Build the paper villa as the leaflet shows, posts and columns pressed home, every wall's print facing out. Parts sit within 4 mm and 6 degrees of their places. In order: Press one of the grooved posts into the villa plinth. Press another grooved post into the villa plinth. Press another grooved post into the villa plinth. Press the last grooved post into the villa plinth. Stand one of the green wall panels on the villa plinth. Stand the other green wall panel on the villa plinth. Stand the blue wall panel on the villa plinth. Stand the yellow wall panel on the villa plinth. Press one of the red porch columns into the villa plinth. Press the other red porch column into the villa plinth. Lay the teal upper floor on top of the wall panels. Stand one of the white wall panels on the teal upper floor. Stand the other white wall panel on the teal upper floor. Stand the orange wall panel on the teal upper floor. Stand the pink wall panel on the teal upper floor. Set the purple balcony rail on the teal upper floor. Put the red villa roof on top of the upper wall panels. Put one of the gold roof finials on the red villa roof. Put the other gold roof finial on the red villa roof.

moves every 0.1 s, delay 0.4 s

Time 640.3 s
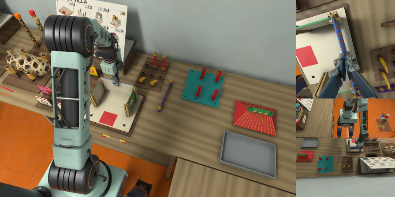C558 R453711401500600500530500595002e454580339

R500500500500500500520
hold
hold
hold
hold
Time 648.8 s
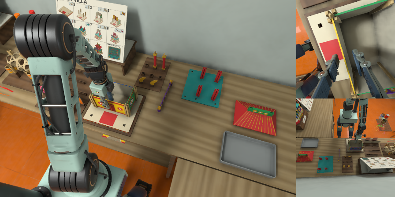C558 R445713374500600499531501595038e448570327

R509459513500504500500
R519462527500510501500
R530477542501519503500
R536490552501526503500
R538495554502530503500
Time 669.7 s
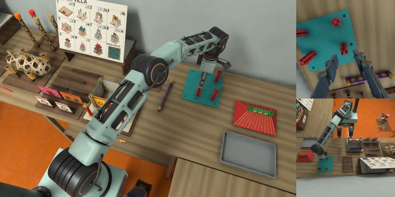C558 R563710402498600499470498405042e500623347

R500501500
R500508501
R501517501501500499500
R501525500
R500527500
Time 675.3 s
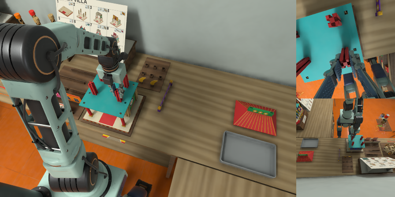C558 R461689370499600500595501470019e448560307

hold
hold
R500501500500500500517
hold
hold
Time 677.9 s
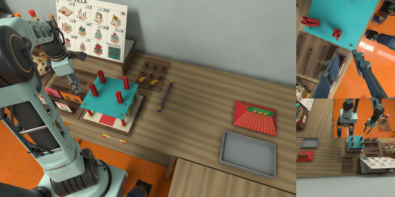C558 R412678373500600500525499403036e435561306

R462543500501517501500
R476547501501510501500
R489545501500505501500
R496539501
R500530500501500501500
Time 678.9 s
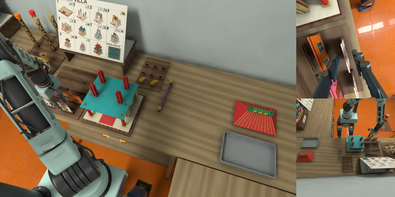C558 R382721374500600499470499405036e408582328

hold
R500500500500500500464
R500500500
hold
hold
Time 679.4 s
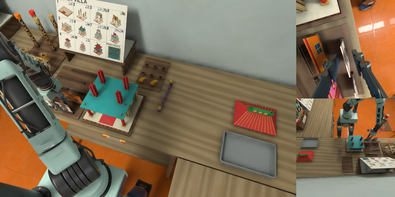C558 R382723375500600499470499405036e408582329

hold
hold
hold
hold
R500491500
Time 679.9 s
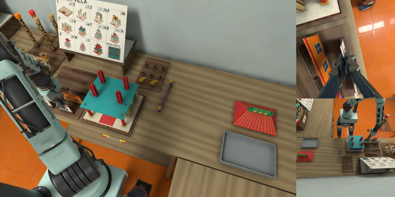C558 R382723375500600499470499405002e408582329

R501476500
R506461501500498500500
R514450502500495500500
R522446503499492500500
R528447503499489500500
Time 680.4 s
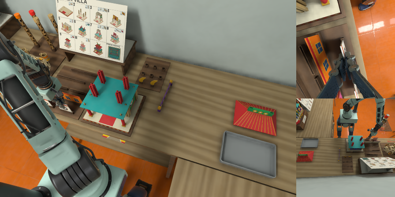C558 R383718375500600500470500405002e409580326

R531448504499487499500
R531448504500485499500
R530448504500484499500
R531448504499483499500
R534453505499479499500
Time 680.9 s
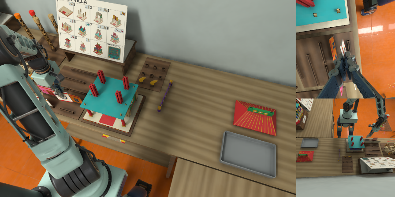C558 R395690376499600500486500401002e424566313

R540463505499474499500
R546475506500469499500
R549489506500467499500
R551497506499466499500
R552498507499465500500
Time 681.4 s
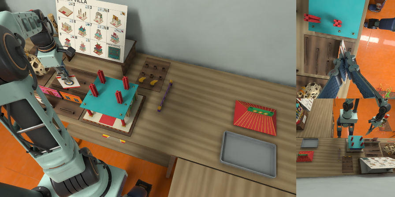C558 R413664377499600500524500403002e437559301

R554498507500465500500
R557498506500466499500
R555500506500470499500
R550502506500476499500
R538506505500484499500
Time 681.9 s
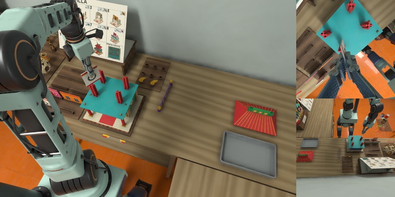C558 R441661380498600499577501436002e444558299

R520511502500492499500
R506511501
R501506500
R500501500
hold
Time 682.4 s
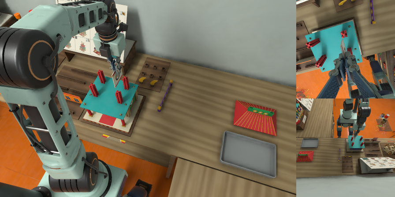C558 R464663381499600499595501470002e448559303

hold
R500505500
R500508500
R500507500
R500505500
R500506500
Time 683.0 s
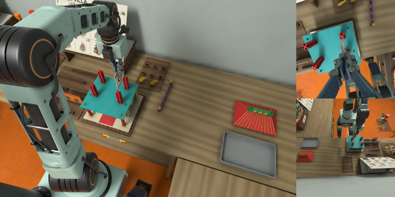C558 R464664381499600499595500470002e448559304

R500510500
R500516500
R500521500
R500528500
R500532500
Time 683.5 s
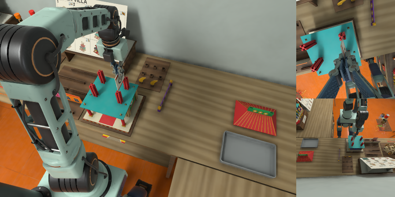C558 R464669381499600499595500470002e448560306

R500531499
R500526500
R499518500
R500512500
R500505500
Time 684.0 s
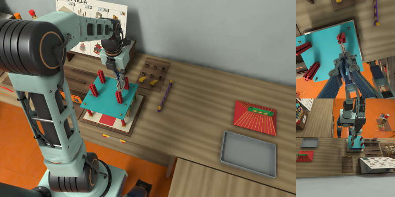C558 R464683381499600498595500470002e449562313

hold
hold
R500500500500500500520
hold
hold
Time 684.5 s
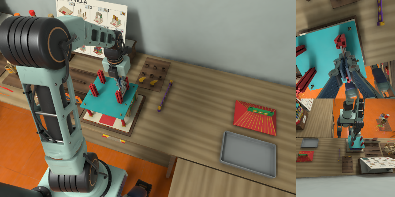C558 R464690381499600499595500470002e449564316

hold
hold
hold
R500495500
R500486500
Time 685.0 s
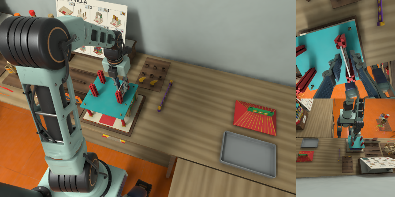C558 R464690381500600499595500470026e449564316

R495473500500499500500
R486462500500497500500
R471466500500492500500
R453483500500486500500
R441496500500481500500
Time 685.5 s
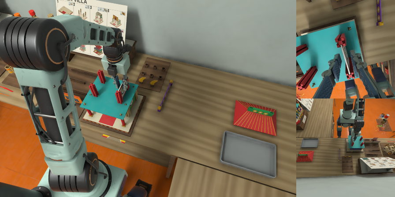C558 R463684381499600499596500470026e449562312

R437500499499477500500
R439500499500475500500
R440501500500473500500
R439505500500471501500
R440512499500471501500
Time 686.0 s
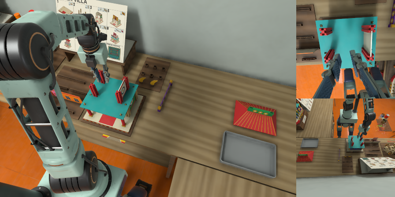C558 R438674382500600499600500499026e443560307

R443518499500472501500
R445524499500472501500
R445527500500473501500
R445527500500474501500e473519522
R445527499500475501500e472521521
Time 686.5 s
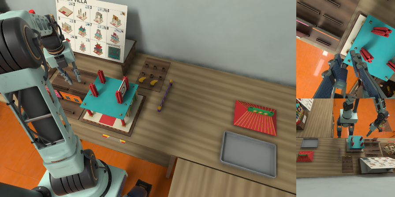C558 R405679383501600499587500550026e435564315

R445527499501477501500
R446527500501479501500
R445527499501481501500
R452531500501485501500
R463538500500490501500
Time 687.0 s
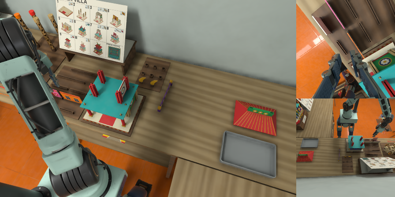C558 R376694383501600499553501585026e421575328

R477541500500495501500
R491537501501498501500
R500529501
R502521500
R500512500
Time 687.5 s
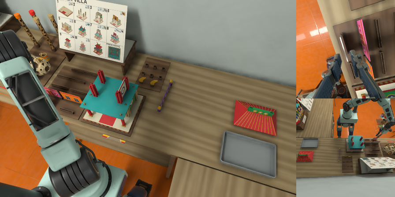C558 R353713384501600498530501595026e406592338

R500504500
hold
hold
hold
R500500500500500500474
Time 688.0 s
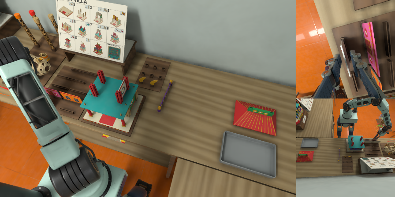C558 R352723384500600499530501595026e404597340

hold
hold
hold
hold
hold
R500491500
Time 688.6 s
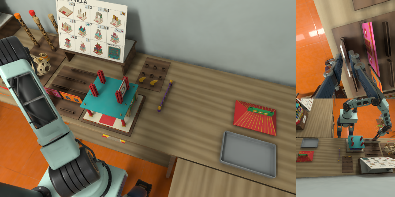C558 R353723384500600499530500595007e404597340

R500476501
R501460501
R502449500500501500500
R510446501499504499500
R524449503499509499500
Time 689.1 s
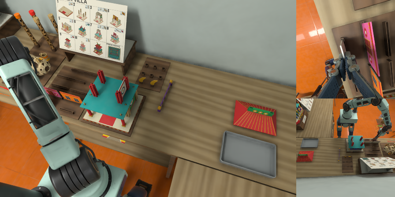C558 R353720384500600500530500595002e405594339

R536456505499515500500
R545460505500521500500
R548464505499526499500
R550468506499530499500
R551470507499532499500
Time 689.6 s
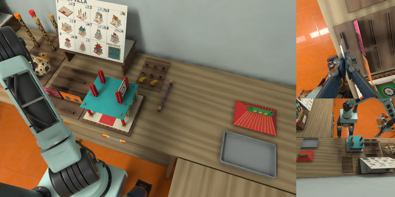C558 R360693385500600500539500592002e416579330

R551471507499533500500
R550471506499535499500
R549472506500535499500
R550472506500534499500
R551470507499533500500
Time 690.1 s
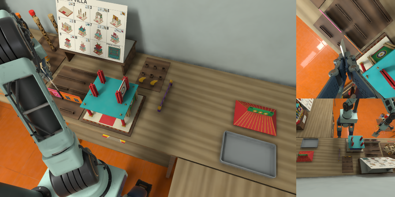C558 R386674387499600499580501559002e429567318

R553473507499530500500
R554477507500528499500
R547492506500522499500
R533515504500514499500
R519527503500507499500
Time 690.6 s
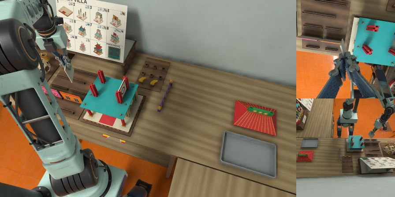C558 R414658389499600499600501499002e438561309

R507524501
R501515500
R499506500
R499501500
hold
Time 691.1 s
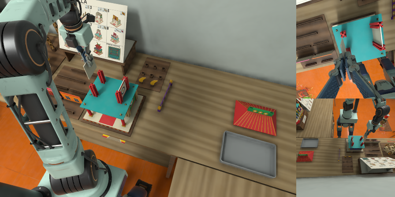C558 R433661391499600499595500469002e441561310

hold
R500505500
R500508499
R500508499
R500505500
R500506500
